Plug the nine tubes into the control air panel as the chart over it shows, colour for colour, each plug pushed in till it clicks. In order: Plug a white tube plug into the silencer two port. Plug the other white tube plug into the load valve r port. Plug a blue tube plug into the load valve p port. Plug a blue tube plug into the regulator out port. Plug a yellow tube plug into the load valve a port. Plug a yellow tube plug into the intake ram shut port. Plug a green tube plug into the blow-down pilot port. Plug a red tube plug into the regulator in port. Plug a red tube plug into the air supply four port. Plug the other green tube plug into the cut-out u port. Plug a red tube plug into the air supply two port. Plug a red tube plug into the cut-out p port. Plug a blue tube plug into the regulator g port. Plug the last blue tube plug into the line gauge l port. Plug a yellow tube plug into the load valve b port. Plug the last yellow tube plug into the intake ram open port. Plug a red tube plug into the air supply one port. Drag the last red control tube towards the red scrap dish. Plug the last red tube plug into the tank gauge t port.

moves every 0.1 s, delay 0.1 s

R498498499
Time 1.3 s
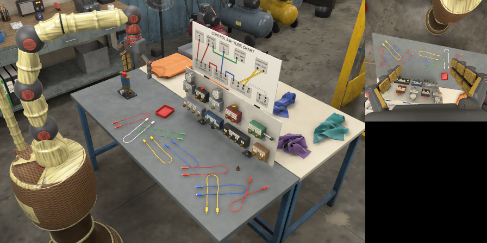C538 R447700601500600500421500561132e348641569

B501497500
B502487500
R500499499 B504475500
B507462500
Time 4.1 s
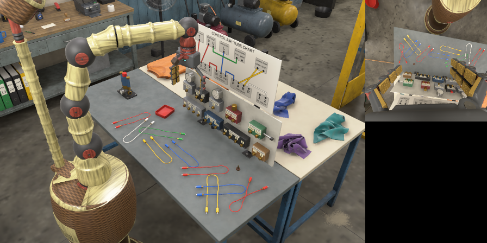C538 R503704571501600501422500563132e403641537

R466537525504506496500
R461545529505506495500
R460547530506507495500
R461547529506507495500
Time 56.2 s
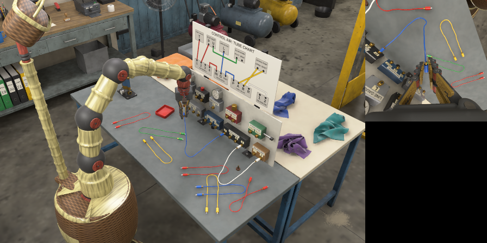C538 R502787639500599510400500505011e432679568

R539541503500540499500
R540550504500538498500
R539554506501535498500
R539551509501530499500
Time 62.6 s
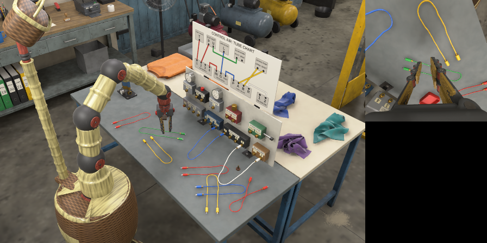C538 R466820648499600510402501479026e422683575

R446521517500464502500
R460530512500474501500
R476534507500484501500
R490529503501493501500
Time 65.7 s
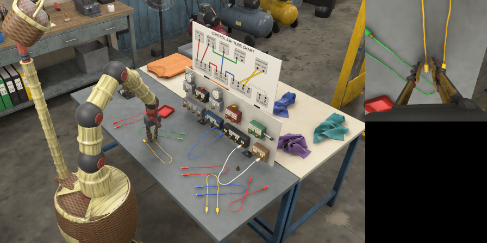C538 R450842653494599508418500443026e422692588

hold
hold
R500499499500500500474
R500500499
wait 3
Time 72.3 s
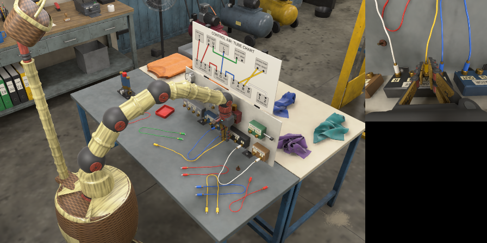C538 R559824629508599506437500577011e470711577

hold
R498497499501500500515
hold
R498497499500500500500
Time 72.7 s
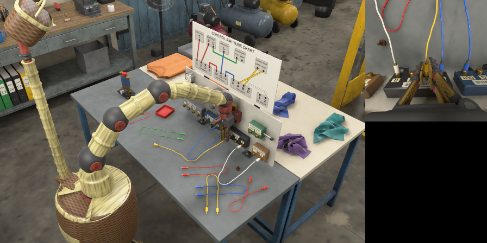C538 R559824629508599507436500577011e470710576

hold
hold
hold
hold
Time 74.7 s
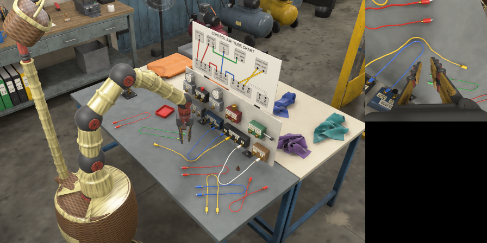C538 R495819624500599510401501485026e433683566

R449504520500460501500
R449504521500461501500
R449504521500461501500
R450508520500461501500
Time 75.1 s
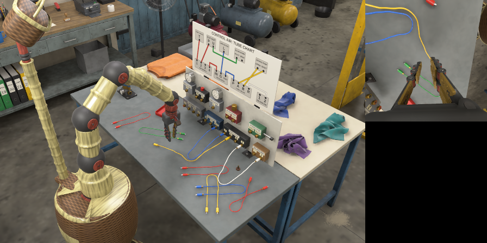C538 R474821632495600508424501435026e425682569

R452515519500462501500
R460524516500468502500
R473532510500479502500
R487532504501489501500
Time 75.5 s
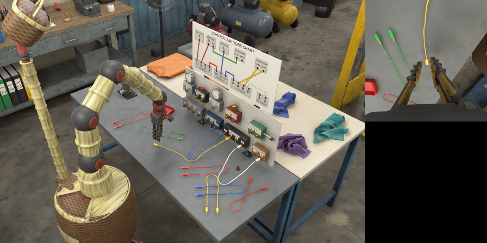C538 R458830639491600503459499409026e423685577

R496524501
R500512500
R500504499
R500500499
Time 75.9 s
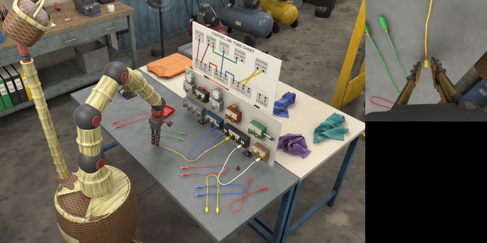C538 R457837640491599504462500407026e425689580

R500499499500500500500
hold
R501499499
R502501498500501500500
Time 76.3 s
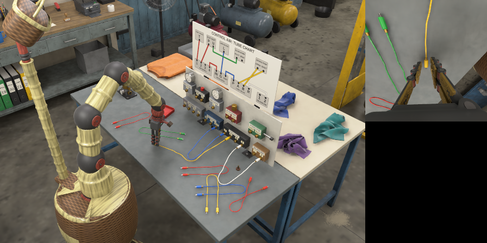C538 R457838640491599504462500407026e425689580

R503503497
R503504497500501500500
R502503498
R500504498
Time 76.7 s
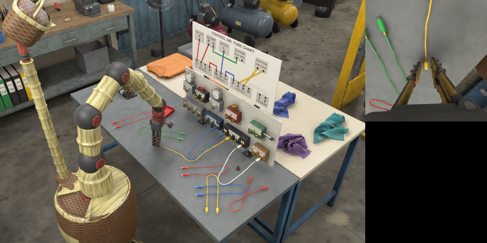C538 R458840639490599504461500408026e426690581

R500504499
R500505499
R500504499
R500504498
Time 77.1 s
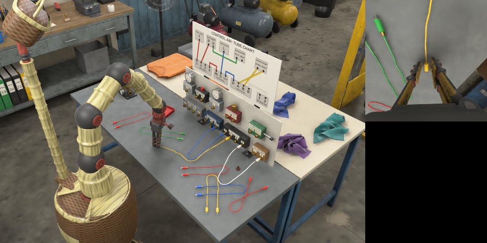C538 R458842639491599504461500408026e427691582

R500502498
R500498499
hold
hold
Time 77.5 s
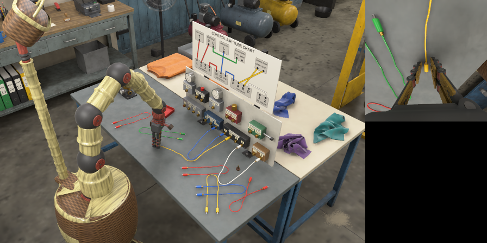C538 R458842639491599503461500408026e427691583

R500499498
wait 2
R500499499500500500474
R500500499
hold
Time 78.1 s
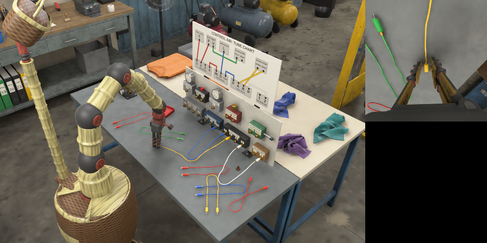C538 R458842639491600503461500408026e427692583

hold
hold
hold
hold
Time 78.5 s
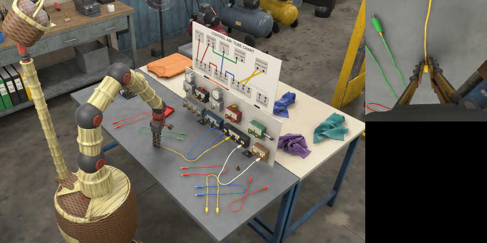C538 R458843639491600503461499408012e427692583

R501488498501501500500
R502475497501503500500
R510459493501510500500
R519449487500518500500
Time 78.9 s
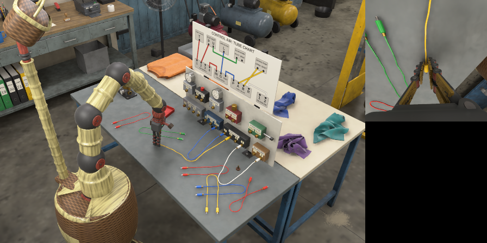C538 R459837639491599505458500409011e425687577

R529444482500526500500
R535445478499532501500
R539447476499536501500
R542449475499538500500
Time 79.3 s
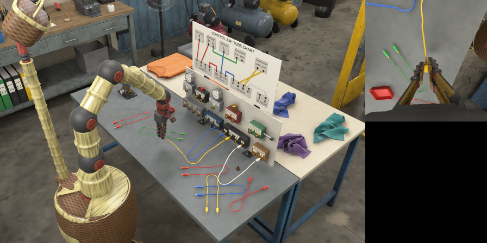C538 R471815631493599508427500432011e421678564

R543451474499539500500
R545454473499539500500
R548459471499538500500
R551464469499538500500
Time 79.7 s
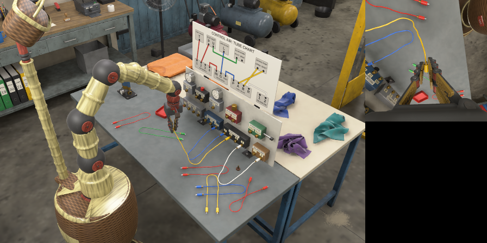C538 R488796621498599511402500479011e421673555

R555469468499537499500
R557475467499536499500
R558480466499534499500
R558485466500533500500
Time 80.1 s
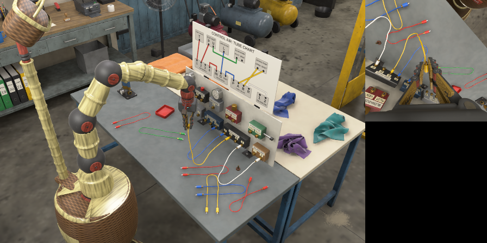C538 R510784608503599510405499530011e427673552

R560488466500531499500
R560491466499528499500
R561493468499525499500
R561497471499521499500
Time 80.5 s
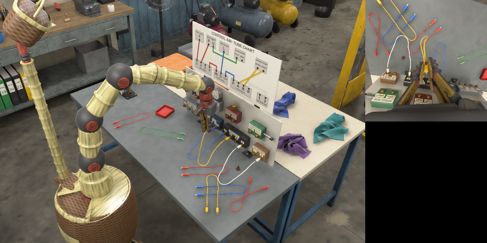C538 R535780595506599508425499566011e441678552

R563502473500515499500
R563507476500510499500
R563512484500506498500
R559516493
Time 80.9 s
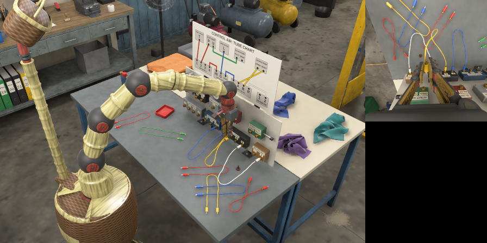C538 R561782584507600507439499579011e460689552

R549519504499499498500
R538518511499497498500
R524513513500497499500
R514508510500498499500
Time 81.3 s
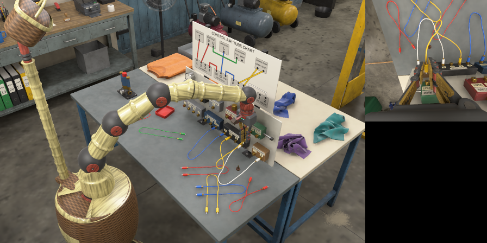C538 R580789586507600506438500578011e475704555

R505503505
R500500502500499499500
hold
hold
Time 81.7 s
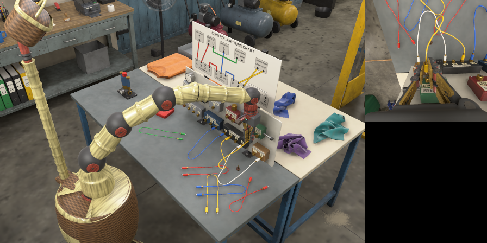C538 R583791588508599506437500577011e477706556

R499499500
hold
R499498500
R501498502
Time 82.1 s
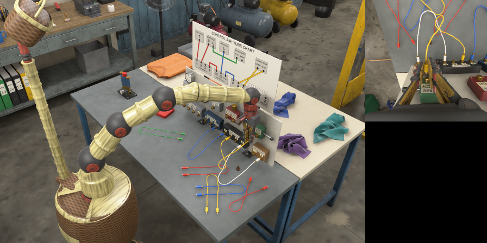C538 R583791589508599506437500577011e477706556

R502498503
R503498504
R503497504
R502497504
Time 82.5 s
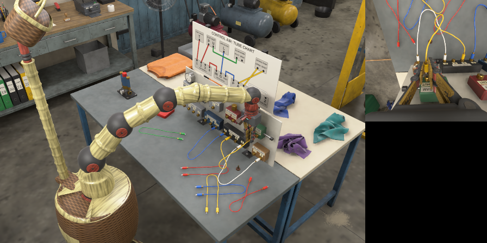C538 R585791590508600506437500577011e479708557

R502498504
R503498504
R503498504
R503498503
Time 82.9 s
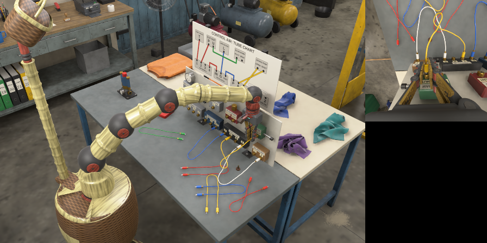C538 R586791592508600506437500577011e480710558

R504497503
R505497504
R506497505
R506497505
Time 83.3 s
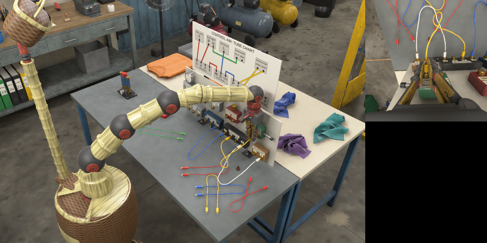C538 R587791592506600506436500577011e483714559

hold
hold
R500497500
R498497499
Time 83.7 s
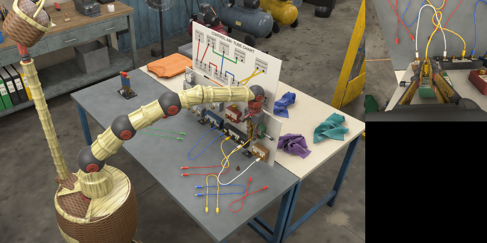C538 R588791593507600506436500577011e483714559

R498497498
hold
hold
R498497499500500499515
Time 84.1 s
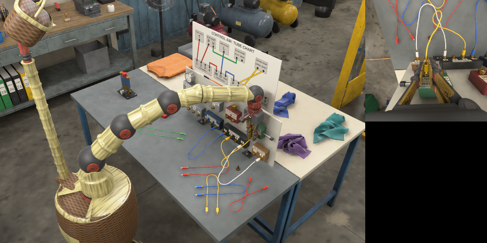C538 R588791593508600506436500577011e482712559

hold
hold
hold
hold
hold
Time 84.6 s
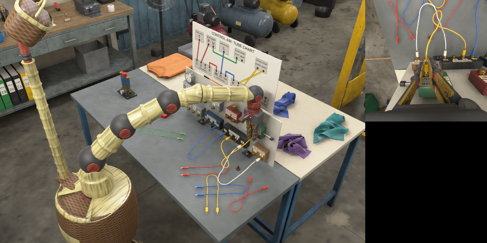C538 R588791593508599506436500577011e481712559

hold
hold
hold
hold
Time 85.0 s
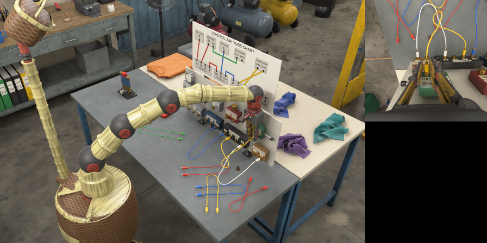C538 R588791593508599506436500577026e481712559

R495495498
R489489492
R478483483
R465479473
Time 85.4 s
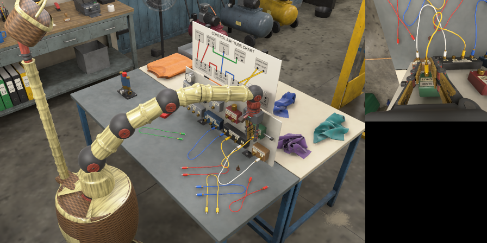C538 R586789591508599506436501577026e477706556

R454482468501501500500
R446489469500503500500
R444500486500506501500
R445509512499510501500
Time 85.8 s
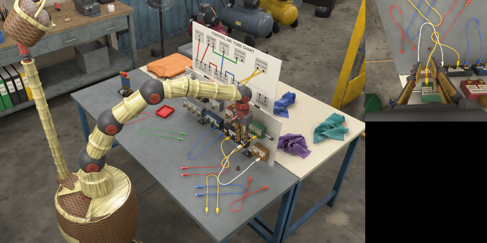C538 R564784579510599507440500580026e459688549

R451517534499513502500
R456520546499514501500
R460520549500515501500
R461518549501515501500
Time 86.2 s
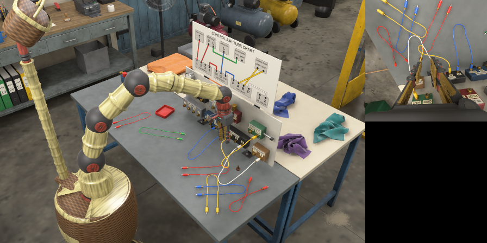C538 R548791593510599504454501589026e448684556

R461519549501515501500
R461519549501515500500
R461520550500515500500
R461519550501515500500
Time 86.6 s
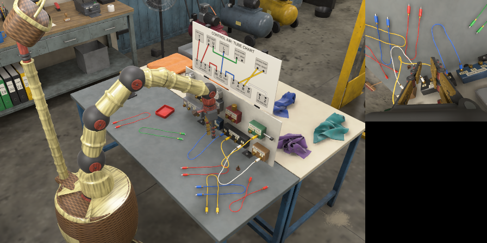C538 R530801616511599502477501597026e443684565

R462519550501515500500
R461520549501515500500
R461520549501515501500
R462519549501515501500
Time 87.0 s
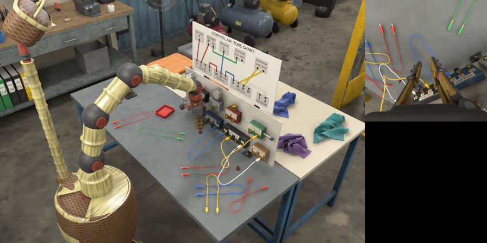C538 R517809634511599499496501600026e440688576

R463519549501514500500
R463521549501514500500
R464525546501514500500
R467531542501513500500
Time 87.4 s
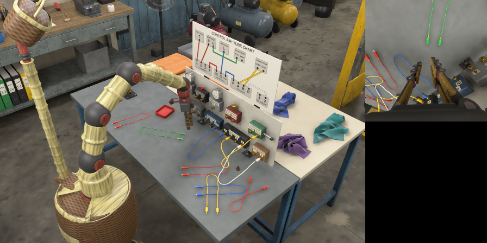C538 R501818654511599497517501599026e437694589

R475535531501510500500
R485536519502506500500
R494531508502503501500
R498522501
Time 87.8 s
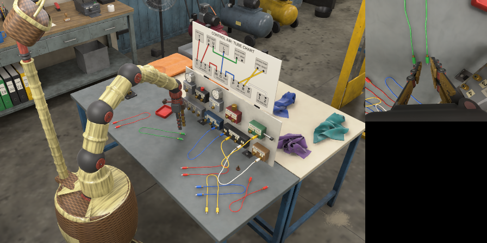C538 R492833666511599496529501596026e437703598

R500511498
R500504498
hold
hold
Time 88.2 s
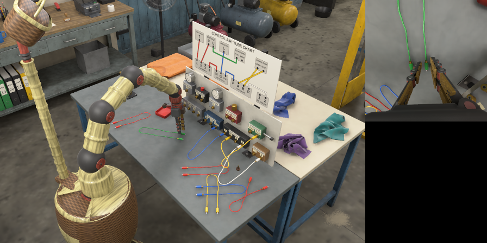C538 R492837667510599497530500595026e438705599

hold
hold
R501498498
R502498497
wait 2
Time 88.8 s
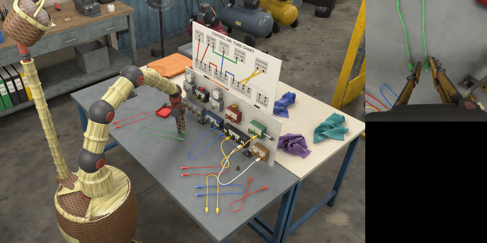C538 R493837666510599497530500595026e438705599

hold
R500499498
R501501498500499500500
R502503498
R501505499500499500500
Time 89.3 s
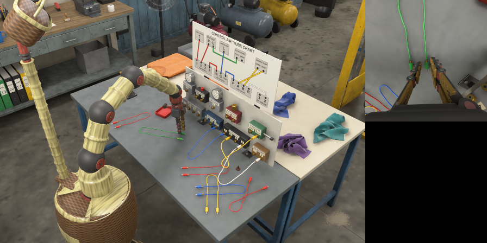C538 R493838666510599497529500596026e439705599

R501505499
R500504499
R500504499
R500504499
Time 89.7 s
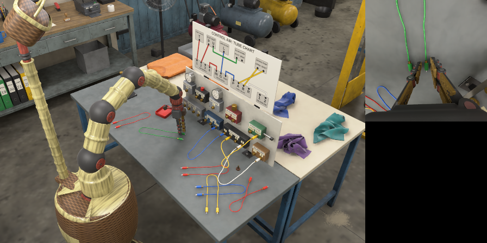C538 R493841666510599497528500596026e439707600

R500505499
R500504499
R500498498
hold
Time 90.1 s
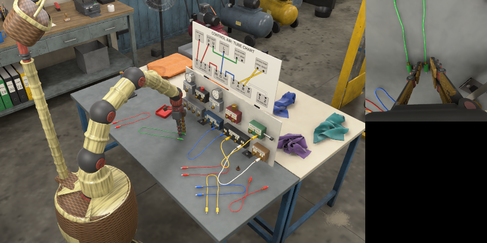C538 R493842666510599497528500596026e440707601

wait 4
R500499499500500500474
hold
R500500499
hold
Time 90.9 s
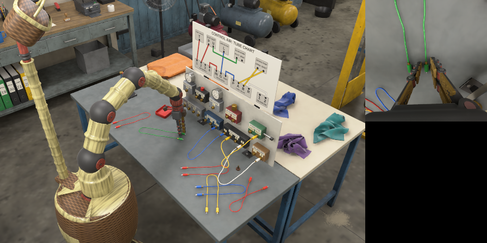C538 R493842666510599497528500596026e440707601

hold
hold
hold
hold
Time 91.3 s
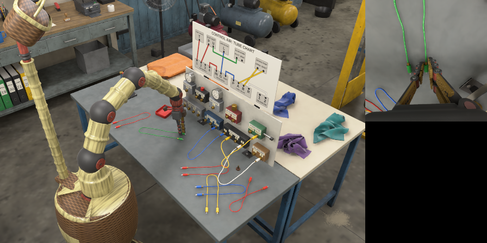C538 R493842666510599497528500596012e440707601

hold
hold
R498488498
R496477497500499500500
